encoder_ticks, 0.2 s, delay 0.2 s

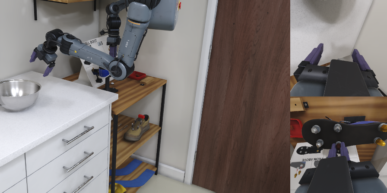R joints 69 82 -100 120 -64 -18 -43, 305 -404 211, 0 0 -100, 20 98 0, 15. L joints 9 -8 -14 98 1 -75 83, 575 61 243, 52 -22 -83, 78 -27 56, 94. Torso joints 610. Base. Camera -171 1634 787, 11 -92 -37, -99 -15 7
2835,2977,911,3418,1316,1849,1554,15,2155,1955,1889,3160,2055,1194,2991,94,610,0,0,2048

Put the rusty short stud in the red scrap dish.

2823,2978,924,3419,1314,1849,992,0,2155,1955,1889,3160,2055,1194,2991,94,610,0,0,2048
